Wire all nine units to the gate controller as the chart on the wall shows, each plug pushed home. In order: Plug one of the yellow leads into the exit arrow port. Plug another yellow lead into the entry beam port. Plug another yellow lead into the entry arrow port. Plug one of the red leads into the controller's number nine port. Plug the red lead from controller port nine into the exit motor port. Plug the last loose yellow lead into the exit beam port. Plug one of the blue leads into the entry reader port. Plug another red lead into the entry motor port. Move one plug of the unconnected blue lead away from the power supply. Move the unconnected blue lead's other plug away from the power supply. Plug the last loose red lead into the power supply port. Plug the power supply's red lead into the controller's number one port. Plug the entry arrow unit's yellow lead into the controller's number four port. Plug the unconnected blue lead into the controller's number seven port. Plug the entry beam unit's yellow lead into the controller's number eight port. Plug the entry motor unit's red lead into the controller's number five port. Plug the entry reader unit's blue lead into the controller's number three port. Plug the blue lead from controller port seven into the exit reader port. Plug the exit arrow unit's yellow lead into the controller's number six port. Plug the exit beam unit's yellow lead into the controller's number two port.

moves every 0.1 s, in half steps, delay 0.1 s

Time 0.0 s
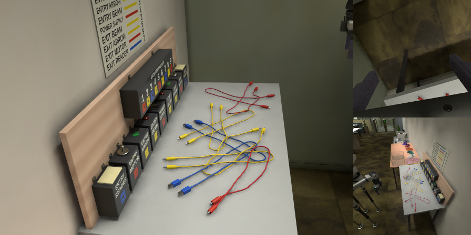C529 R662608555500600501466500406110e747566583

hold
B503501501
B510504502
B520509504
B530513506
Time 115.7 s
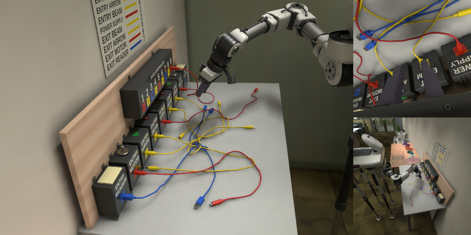C529 R516630537458586529442499419027e611573572

R593510591500560500500e574490503
R592516593500562500500e571492501
R591520595500564500500e563498498
R591522592501564498500e559500497
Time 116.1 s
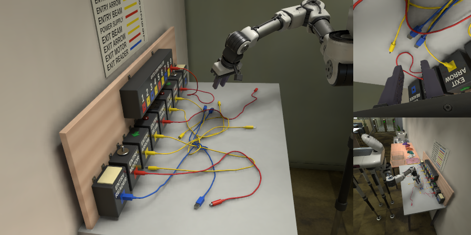C529 R537633558477586545410499456027e631571573

R589522591501564498500e554502497
R587524590500562500500e553506496
R587526590500560500500e553508496
R588526588501556498500e551510495
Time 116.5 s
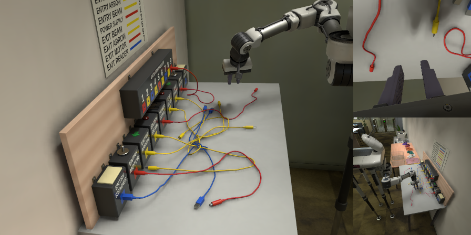C529 R553638575496587550400499494027e639572572

R590524586501554498500e549514494
R588526585500548500500e549514491
R584530580500544500500e546516492
R573544568500536500500e537524495
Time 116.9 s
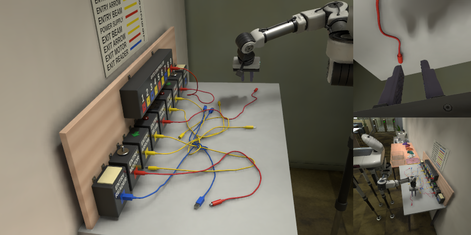C529 R574644595517587547406499535027e653575570

R560556555501528498500e526532500
R536554533503516499500e512528503
R515544514
R504524505
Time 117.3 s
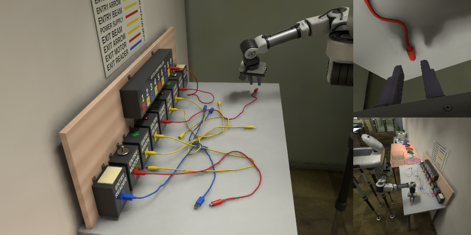C529 R583655603523586545412499547027e656581570

R500508500500500500500
R500500500
hold
R500502500
R501514506
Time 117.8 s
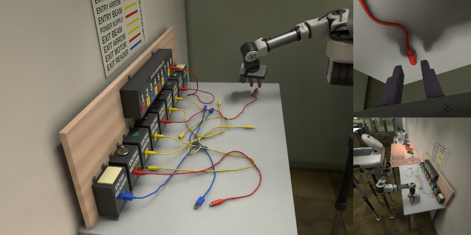C529 R583656604523586545412499548027e656582571

R503526509
R505532510
R503528509501498498500
R501516506
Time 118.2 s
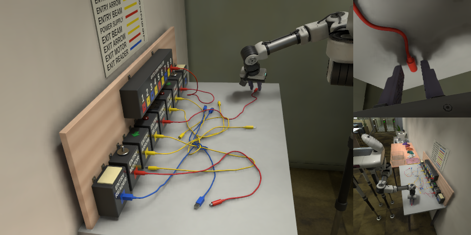C529 R584662606524586545412499547027e656585571

hold
R500500500
R501500498500500500472
hold
R500500500
hold
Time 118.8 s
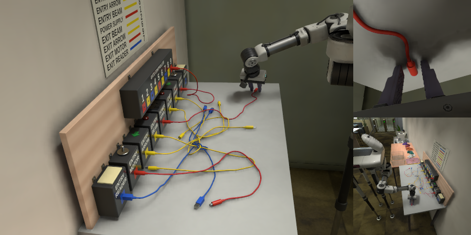C529 R584662606524586545412500547021e656586571

hold
hold
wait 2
R498480496e502482497
R495456492e506472494
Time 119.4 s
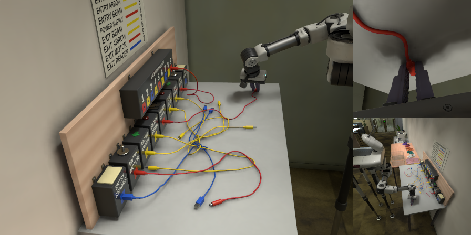C529 R584662606524586545412500547011e656586571

R489426484500492500500e509458489
R480410473500484500500e509448487
R463410450500476500500e499446487
R448424429500472500500e484452492
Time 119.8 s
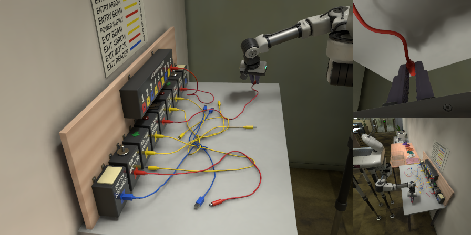C529 R581649602521586547409499542011e657578569

R438446412500468500500e469466499
R430464405500466500500e455480507
R425474402500462500500e449484510
R426476400500460500500e442484508
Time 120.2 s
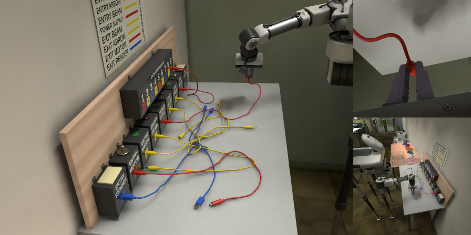C529 R567636582508586551401499517011e648569569

R426476400500458500500e438486508
R425476399500456500500e434488507
R425476399500454500500e430488505
R426476397500452500500e425510509
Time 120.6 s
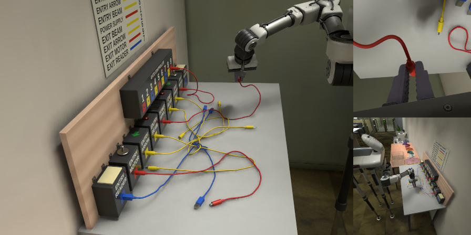C529 R552631561492585552401499486011e634566571

R424476396500452500500e418530513
R423476398499452502500e415516502
R423476398499452502500
R427476396500452500500
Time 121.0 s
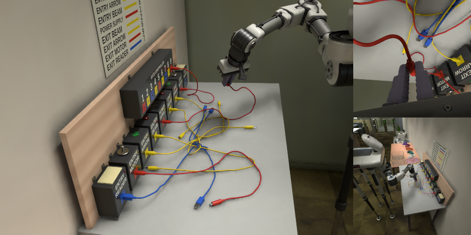C529 R538626542477585547410499457011e621569572

R427476396500452500500e413492480
R427476396500454500500e413488472
R427476396499456502500e415492469
R428476394499456502500e416494465
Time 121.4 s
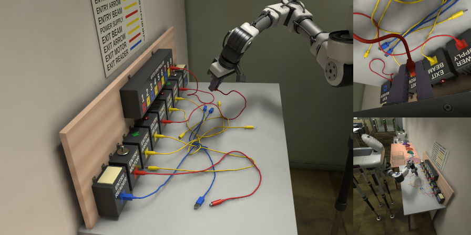C529 R521620517461585535433500426011e598567566

R428474394499458502500e411510464
R428474394500462500500e403530462
R428478394500464500500
R426480397499466502500
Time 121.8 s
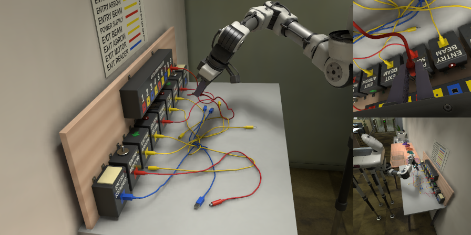C529 R506615495453585522457500410011e578570557

R418482406499470502500
R409488420499476502500e430502438
R402500446500484500500e440504442
R401508472501490503500e452510452
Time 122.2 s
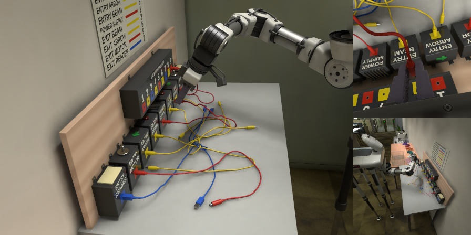C529 R488612476449585512476499403011e563571545

R419512493
R445510505
R473506509
R492502505
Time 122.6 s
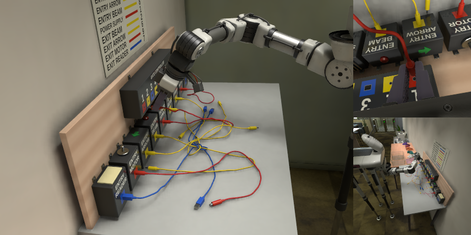C529 R473614475448585511478499402011e558574540

hold
R500500500
hold
R496500502
R495498504
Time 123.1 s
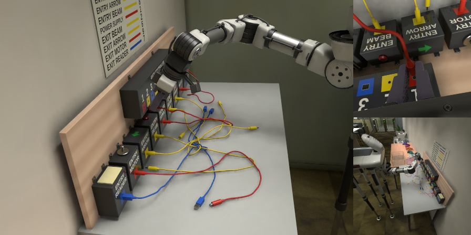C529 R473614475447584511478499402011e558574540

R492498505
R491498503
R489500502
R490500501
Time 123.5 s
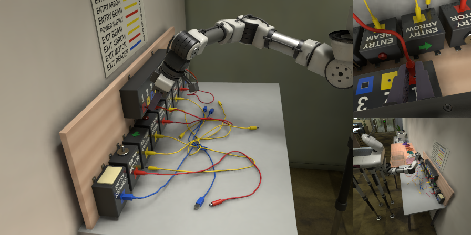C529 R471613476447584511478499402011e558574539

R492500502
R491500503
R487502506
R484502506501502503500
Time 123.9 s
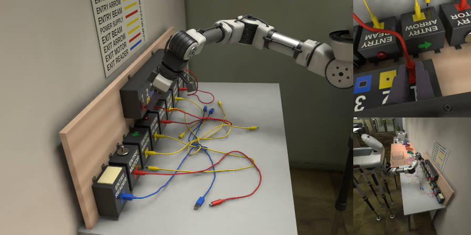C529 R470613476448585511478499402011e557575539

R483502508
R480504509
R479504510501500506500
R479504510501502506500
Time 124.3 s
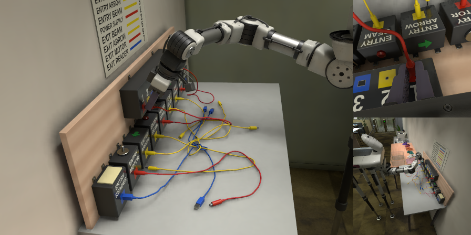C529 R468613476448585511478499402011e557575538

R478504512501502506500
R474504514e499496497
hold
hold
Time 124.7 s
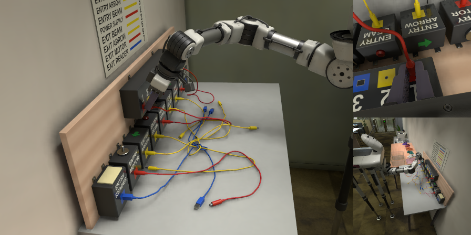C529 R468613476448585511478499402011e557574538

hold
R490502505501502503500
R501500498500500500516
R504500498
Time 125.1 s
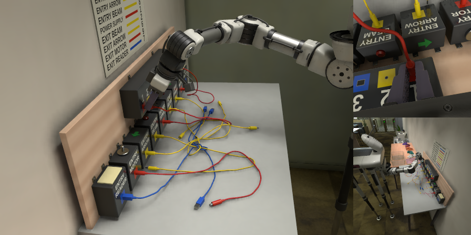C529 R468613476448585511478499402011e557574538

R504500498500500500500
hold
R503496499
R514486497
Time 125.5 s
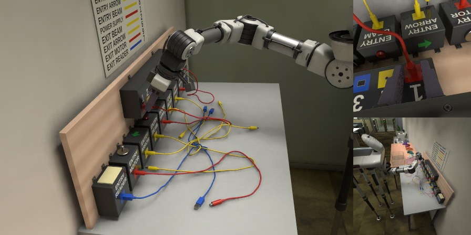C529 R469613476448585511478499402027e557574539

R530472493500498500500
R557466485500492500500e525476521
R584470480500484500500e536478533
R603488481500470500500e547494549
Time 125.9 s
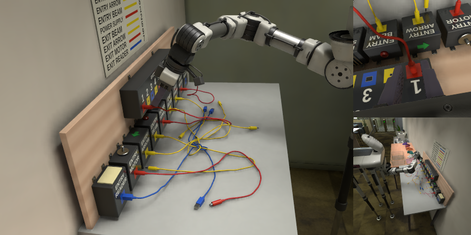C529 R480607473447585508484499401027e562570543

R608510491501458498500e556516565
R586540522501446498500e570550583
R558564554498440499500e583584592
R528578575498436499500e588604585
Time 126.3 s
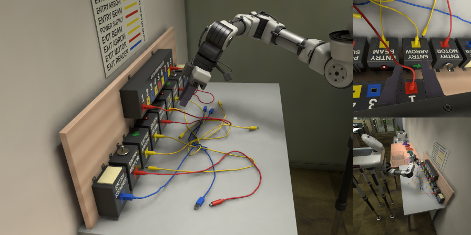C529 R498614477448585490520500402027e576580559

R509580582498434499500e584602566
R498582580500436500500
R494584579500440500500
R487588575500446500500
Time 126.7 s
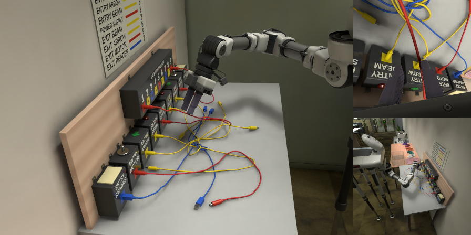C529 R498631494457584468560500420027e591601570

R482592569500450500500
R476590556502458501500e506560494
R470582543502468501500e490542489
R471564527502482501500e486530489
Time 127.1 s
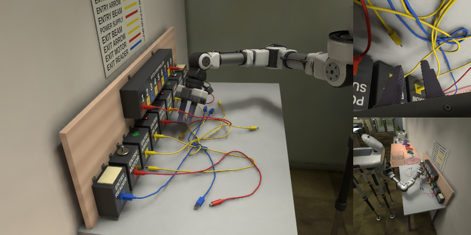C529 R493649507468584457581501442027e593614569

R479546515e488524490
R488520504e493506496
R496506502500500500500
hold
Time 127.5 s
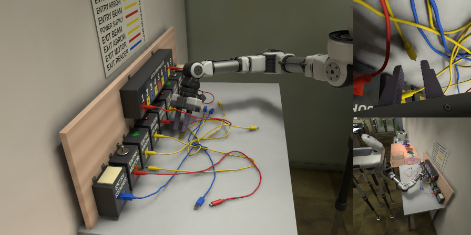C529 R490655509469584456583501444027e592617568

hold
R504506505500506500500
R509512508500512500500
R511522509500514500500
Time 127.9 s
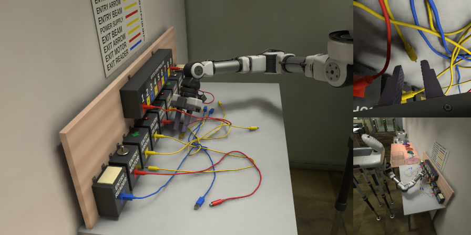C529 R491656510468584457581501441027e593617568

R507526504502512501500
R502524501
R499518497500502500500
R498510499
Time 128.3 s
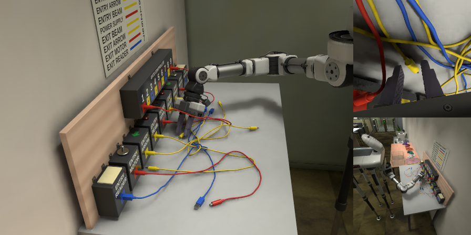C529 R492661510465584459577501437027e596620568

hold
hold
R500500500500500500472
hold
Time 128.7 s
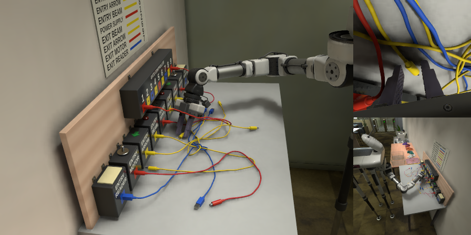C529 R492662510465584459577501437027e595620568

hold
hold
hold
hold
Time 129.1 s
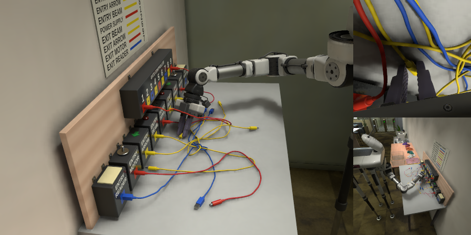C529 R492662510465584459577501437012e596620568

hold
hold
R507482500
R516458501500504500500
R526428505500520500500e524458518
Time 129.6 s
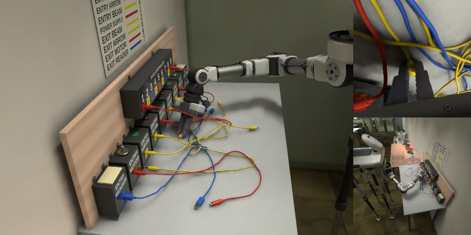C529 R493659510465584459577501436011e597619569

R532408506500540500500e531438522
R530394505500556500500
R525394502498566499500
R514396497498570499500
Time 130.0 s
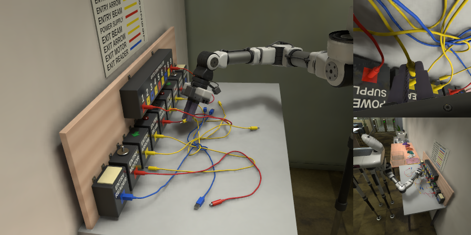C529 R498643511456584469559501419011e602609573

R504400491498570499500e475406494
R485402483500570500500
R467408481500570500500
R437436490500562500500
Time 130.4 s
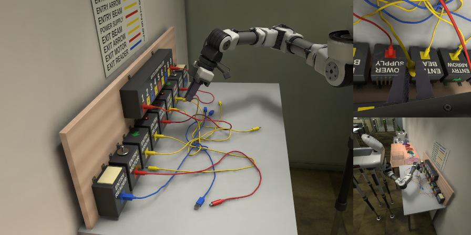C529 R498619508446584496507500400011e593586569

R417468503500550500500e418450450
R424494511500528500500e441476462
R446504510e466494478
R474506507
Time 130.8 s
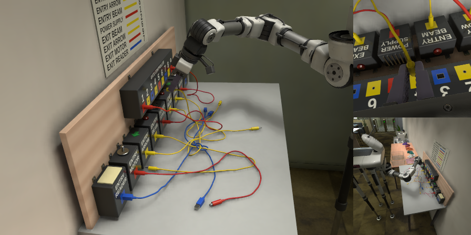C529 R484613508448585512478500402011e580579561

hold
R499502502
hold
hold
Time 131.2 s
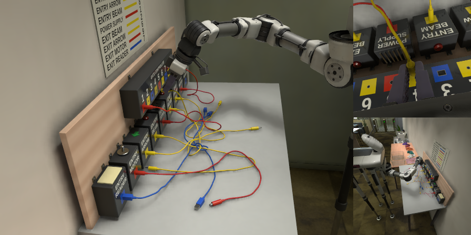C529 R482613509448584511478500402011e579580561

R497500501
R493498500
R490500501
R490500501
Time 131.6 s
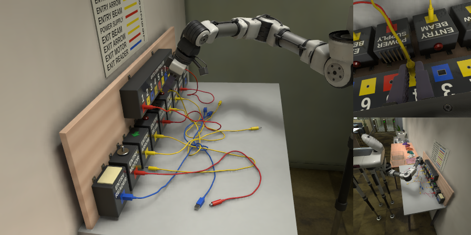C529 R481613509448585511478500402011e578580560

R490500501
R489500502
R489500502
R486500503
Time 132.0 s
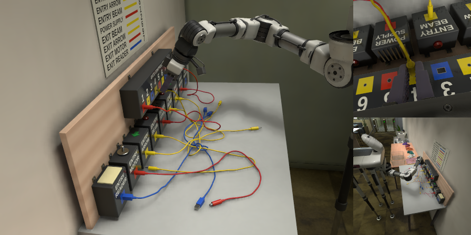C529 R479613509448585511478500402011e577580560

R485502505501500503500
R485502505
R482502505
R480502509500502504500
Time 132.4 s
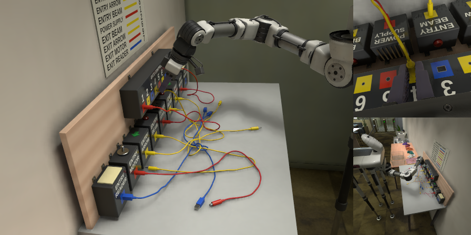C529 R478613510448585511478500402011e577580559

R481504507
R480504509501502506500
R475504510
R471506512502500508500
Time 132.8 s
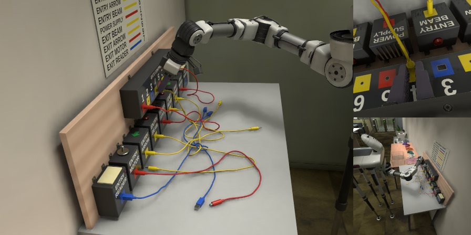C529 R477613510448585511478499402011e576581559

hold
hold
R487502506501500503500
R500500500500500500517e504490500
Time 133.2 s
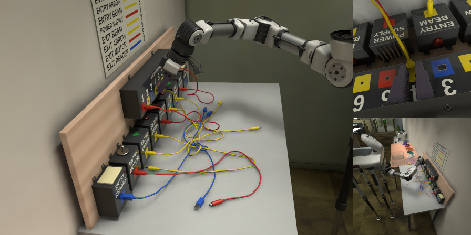C529 R477613510449585511478499402011e576581559

R504500498
R504500498502500501500
R503500499
hold
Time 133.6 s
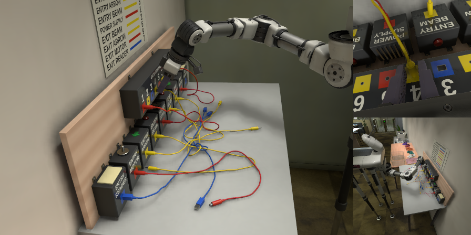C529 R477613510449585511478500402028e576580559

hold
R503498499
R514486497
R530474493500502500500
